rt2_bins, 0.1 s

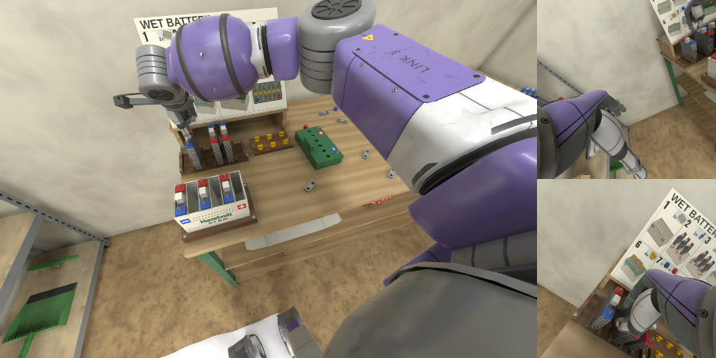R 615 -25 1021, -1 0 -100, 98 -17 -1, 11, tips 16 28 124, 15 65 126, 6 43 74, -10 40 66. L 331 398 1095, 0 0 -100, -100 0 0, 96, tips 15 12 123, 21 -106 124, 4 -106 125, -13 -107 122. Base. Head -27 53. Camera 121 -34 1370, 53 -28 -80, -46 -89 0

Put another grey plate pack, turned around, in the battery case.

0 137 130 125 128 128 128 225 128 128 128 128 128 128 128 128 128 128 128 128 128 128 128 128 128 128 0 128 128 128 128 128 128 128 128 128 128 128 128 128 128 128 128 128
